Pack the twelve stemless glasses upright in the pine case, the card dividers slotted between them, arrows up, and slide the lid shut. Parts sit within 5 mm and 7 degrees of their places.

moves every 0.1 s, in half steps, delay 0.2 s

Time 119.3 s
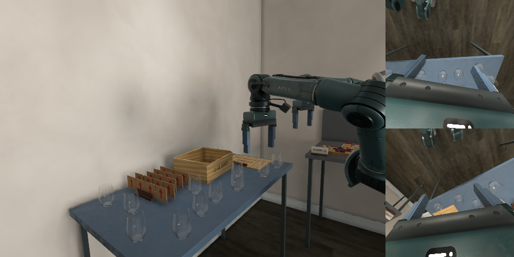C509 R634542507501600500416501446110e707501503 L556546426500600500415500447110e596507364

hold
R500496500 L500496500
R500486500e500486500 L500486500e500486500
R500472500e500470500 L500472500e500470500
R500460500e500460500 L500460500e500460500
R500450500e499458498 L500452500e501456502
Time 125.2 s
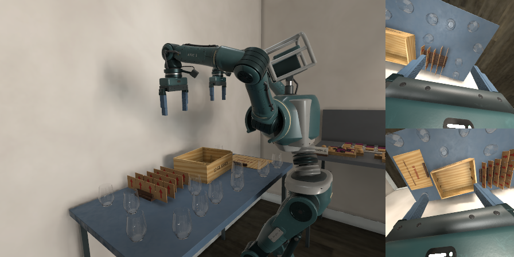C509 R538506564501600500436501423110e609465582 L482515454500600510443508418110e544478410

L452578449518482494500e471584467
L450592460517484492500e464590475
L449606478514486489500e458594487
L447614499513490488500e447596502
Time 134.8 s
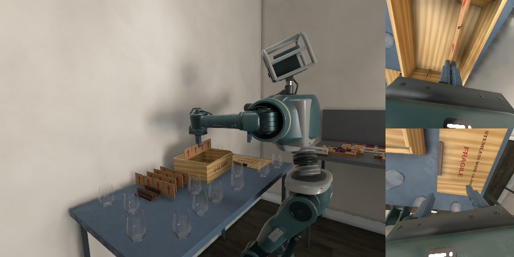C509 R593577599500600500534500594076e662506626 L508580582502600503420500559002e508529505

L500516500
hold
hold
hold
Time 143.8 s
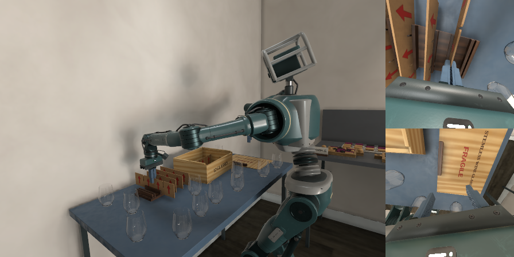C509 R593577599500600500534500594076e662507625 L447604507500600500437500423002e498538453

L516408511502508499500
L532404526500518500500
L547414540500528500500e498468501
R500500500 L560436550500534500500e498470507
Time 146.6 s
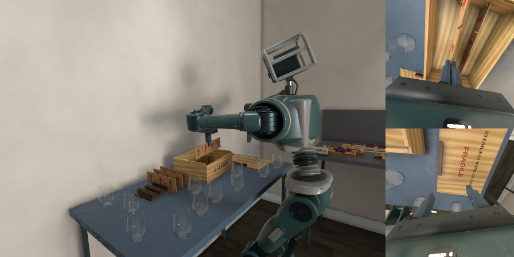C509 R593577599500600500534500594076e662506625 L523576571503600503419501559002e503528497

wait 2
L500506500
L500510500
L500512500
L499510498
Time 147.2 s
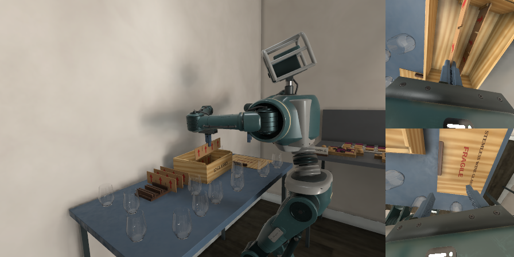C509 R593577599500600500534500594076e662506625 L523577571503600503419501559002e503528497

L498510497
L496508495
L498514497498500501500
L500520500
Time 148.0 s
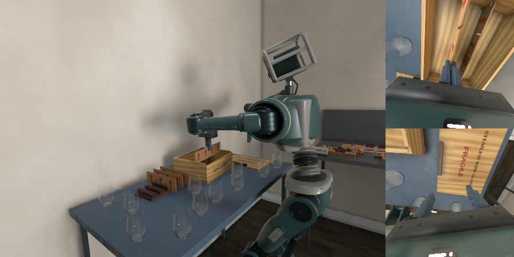C509 R593577599500600500534500594076e662506625 L523583571502600501419501559002e503531497

hold
L500498500
hold
hold
L502498499
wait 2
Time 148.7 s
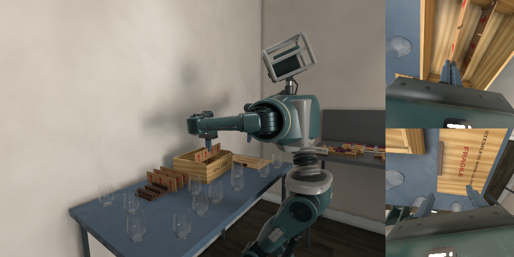C509 R593577599500600500534500594076e662506625 L523584571502600501419501559002e503532497

hold
L501516502498500501500
L501532502
L501534502
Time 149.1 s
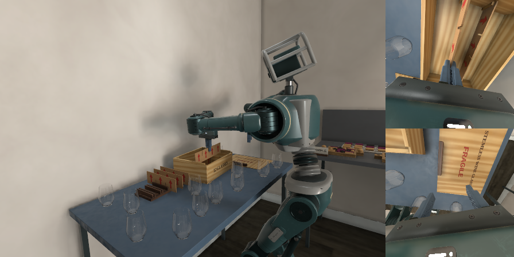C509 R593577599500600500534500594076e662506625 L523584571502600501419501559002e503532497

L500526500
L499520498
L500522500
L500536500
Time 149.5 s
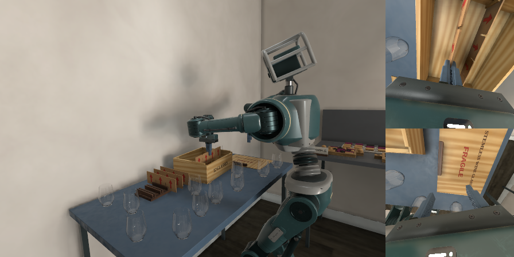C509 R593577599500600500534500594076e662506626 L523590571501600500419501559002e504535498

L502548499
L502550499
L502546499500500500500e504516502
L500536500
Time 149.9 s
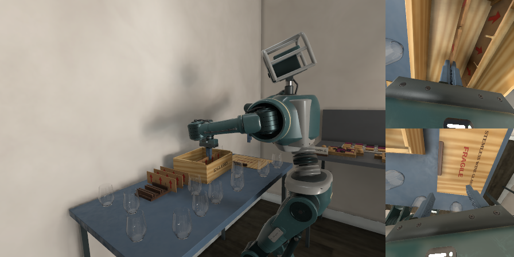C509 R593577599500600500534500594076e662506625 L523599571501600500419500559002e505539497

L500524500
L500512500
L500506500
hold
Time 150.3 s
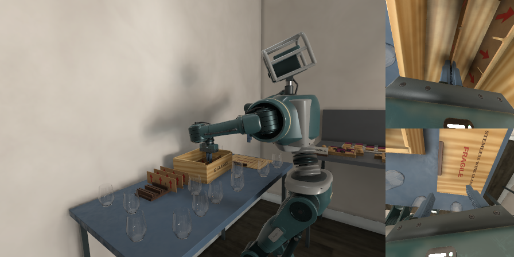C509 R593577599500600500534500594076e662506626 L523606571501600500419500559002e505542498

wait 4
L500502500
hold
hold
L502502499500500500520
hold
hold
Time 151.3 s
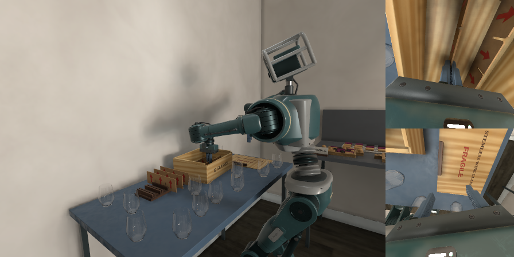C509 R593577599500600500534500594076e662506626 L523606571501600500419500559002e505542498

hold
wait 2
L498498501
L498496501
L500484500
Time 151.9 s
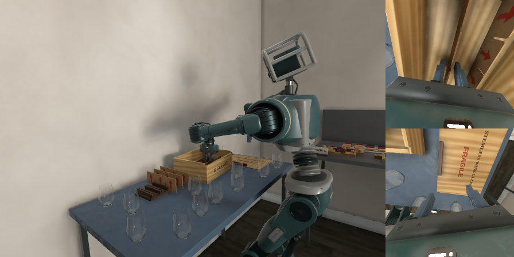C509 R593577599500600500534500594076e662506626 L524607570501600500419500559022e505542498

L502466499
L500444500
L500424500
L495424496500496500500
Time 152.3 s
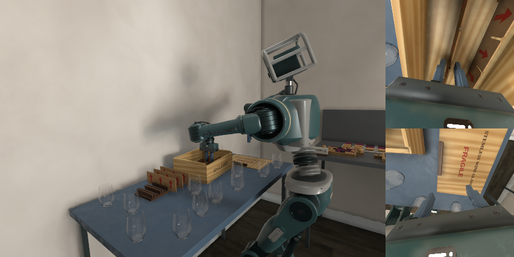C509 R593577599500600500534500594076e662506626 L524603570501600500419500559022e505541497

L486438488500490500500
L471460477500482500500e485474474
L454478465500472500500
L444486455499464498500
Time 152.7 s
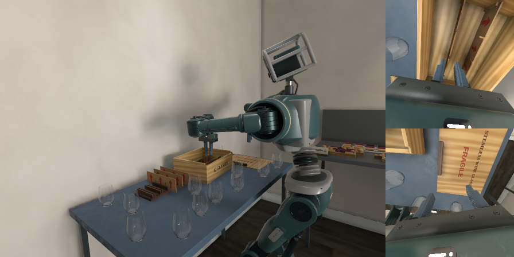C509 R593577599500600500534500594076e662506626 L522588569501600501417500556022e503534496

L440492453499462498500
L440498453500462500500
L441500454500462500500
L441502454500462500500
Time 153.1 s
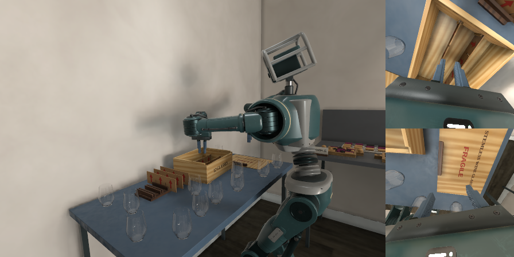C509 R593577599500600500534500594076e662507625 L511584561501600500406501535022e499531486

L440502453500462500500
L440502453498464501500e493494450
L440500453498462501500e495494456
L441500454500462500500e496494458
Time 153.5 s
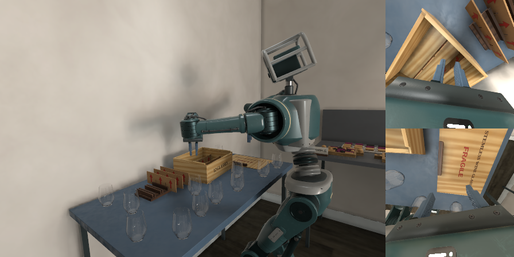C509 R593577599500600500534500594076e662507625 L498584550501600501400501507022e497532475

L443502453500462500500
L441502454500462500500
L441500454500462500500
L441502454500464500500
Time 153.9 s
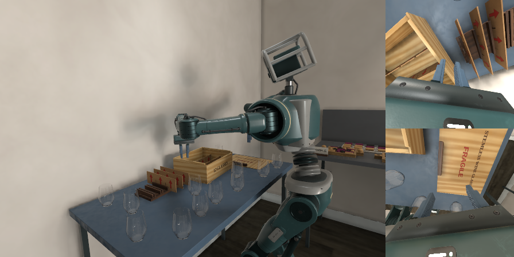C509 R593577599500600500534500594076e662507625 L485585540500600501402501478022e496531465

L440502453500464500500
L440504453500462500500
L440508453500462500500
L441516454498462501500
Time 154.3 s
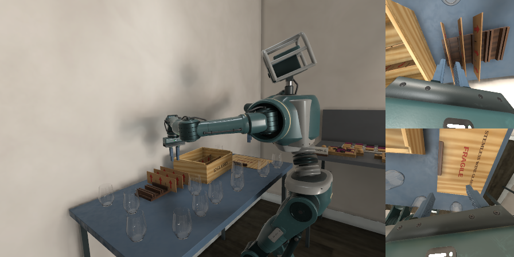C509 R593577599500600500534500594076e662507625 L472585530501600501412501452022e496531458

L443524453498464501500
L453534463500470500500e501504492
L467542475500480500500
L483540488500490500500
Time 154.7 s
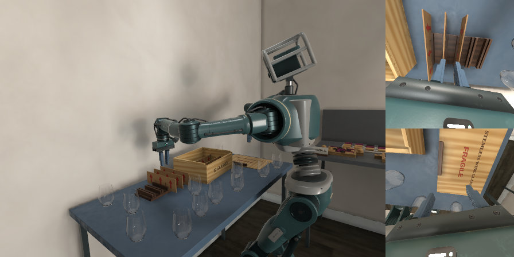C509 R593577599500600500534500594076e662507625 L459588520500600500429500429022e497533455

L495528496
L500514500
hold
hold
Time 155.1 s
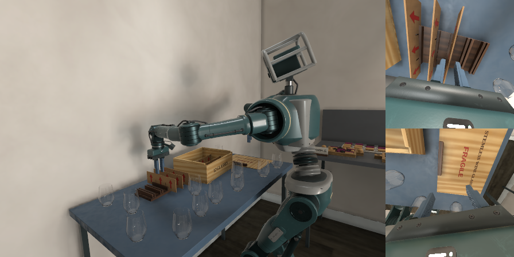C509 R593577599500600500534500594076e662506625 L455596516501600500437501423022e497535454

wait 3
L500510500
L500520500
L500530500
L500534500
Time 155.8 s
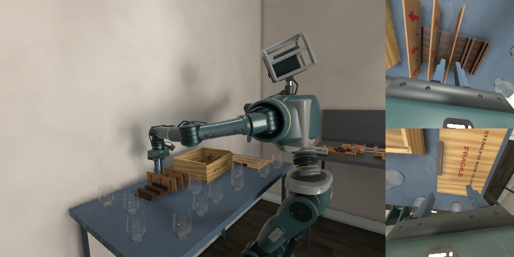C509 R593577599500600500534500594076e662506626 L455597516501600500436501423022e497535454

L500528500
L500520500
hold
hold
